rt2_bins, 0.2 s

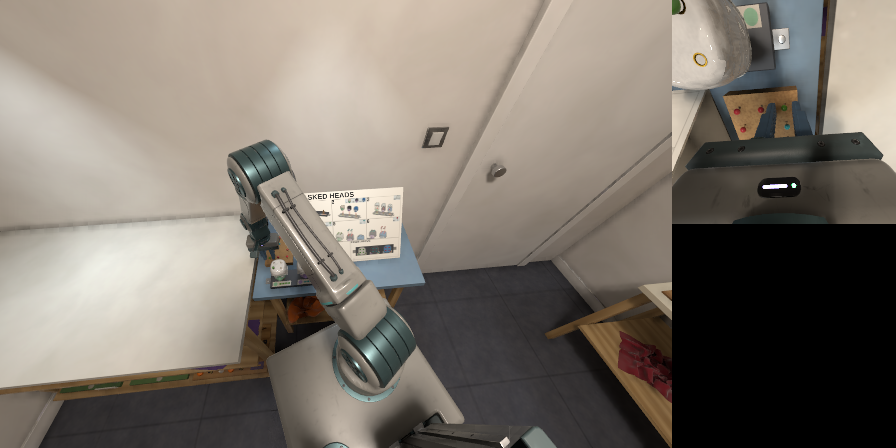R 560 136 47, 0 0 -100, 36 93 0, 22. Camera -6 116 816, 59 -29 -75, -44 -90 0

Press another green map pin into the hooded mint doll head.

0 128 128 126 128 128 128 203
